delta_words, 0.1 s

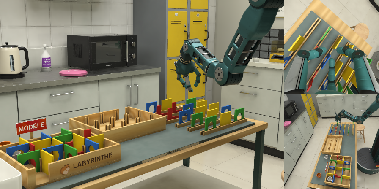R 238 326 1758, 30 88 36, 76 0 -65, 34, tips 0 -25 152, 22 12 152, -22 12 152. Base. Camera 486, 0 20 98, 100 0 0

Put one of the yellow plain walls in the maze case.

R right 35 down 10 away 11 cw 4 open 1t500500500i500500500m500500500 B500500500
